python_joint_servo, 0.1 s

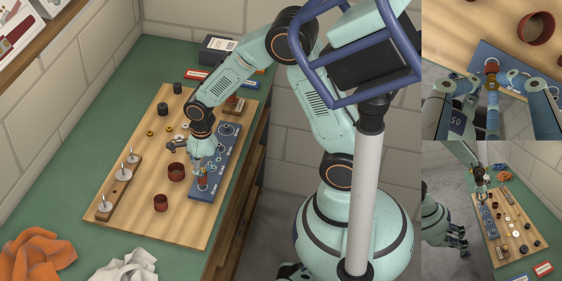R joints 5 15 124 1 34 87, 373 -35 108, -1 0 -100, -4 -100 0, 18, tips 0 -17 145, 16 6 145, -12 10 146. Torso joints 287. Base. Camera 47 1005 1268, 20 -69 -69, -96 -28 0
arm.servo_j([0.089, 0.265, 2.167, 0.017, 0.598, 1.511])
arm.gripper.move(0.018)
arm.move_thumb(0.000, -0.017, 0.145)
arm.move_index(0.016, 0.006, 0.145)
arm.move_middle(-0.012, 0.010, 0.146)
torso.move(0.287)
base.move(0.000, 0.000, 0.000)

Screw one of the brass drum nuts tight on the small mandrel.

arm.servo_j([0.089, 0.263, 2.166, 0.017, 0.601, 1.518])
arm.gripper.move(0.015)
arm.move_index(0.017, 0.006, 0.145)
arm.move_middle(-0.013, 0.011, 0.146)
